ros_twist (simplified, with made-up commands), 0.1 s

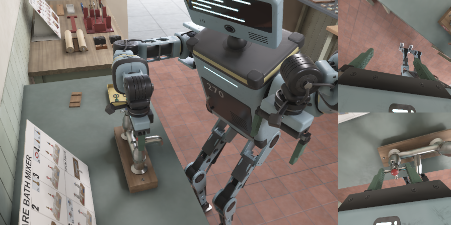R 520 -1 181, 0 1 -100, -34 -94 0, 58. L 338 351 342, 0 0 -100, 0 -100 0, 110. Base. Camera 900 587 850, -51 -60 -62, -79 62 5

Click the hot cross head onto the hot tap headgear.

right_twist: {linear: {x: 0.000, y: 0.000, z: -0.021}, angular: {x: 0.00, y: 0.00, z: 0.00}}
right_gripper: {position: 0.048}
left_twist: {linear: {x: 0.000, y: 0.000, z: 0.000}, angular: {x: 0.00, y: 0.00, z: 0.00}}
left_gripper: {position: 0.110}
cmd_vel: {linear: {x: 0.000, y: 0.000}, angular: {z: 0.00}}
